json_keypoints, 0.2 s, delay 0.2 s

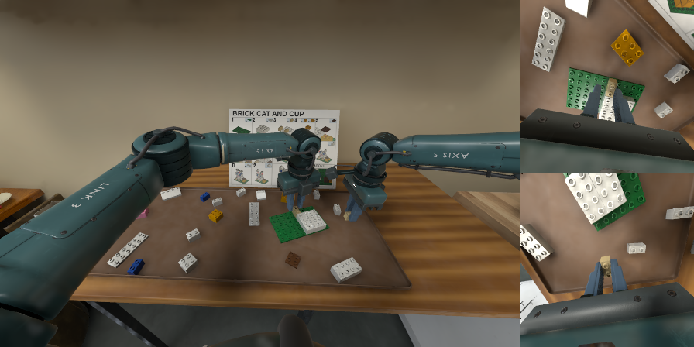R 498 -193 61, 0 -1 -100, 98 18 0, 14. L 516 -33 54, 1 0 -100, 48 -88 1, 23. Base. Camera 116 13 442, 81 13 -57, 16 -99 0
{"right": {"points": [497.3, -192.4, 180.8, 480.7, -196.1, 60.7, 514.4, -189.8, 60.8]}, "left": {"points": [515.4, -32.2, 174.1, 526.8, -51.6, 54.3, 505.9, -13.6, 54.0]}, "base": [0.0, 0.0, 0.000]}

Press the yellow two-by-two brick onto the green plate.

{"right": {"points": [510.0, -158.0, 186.5, 503.3, -166.1, 66.5, 518.1, -152.5, 66.5]}, "left": {"points": [497.4, 57.4, 181.4, 519.5, 34.9, 61.5, 477.4, 80.9, 61.3]}}
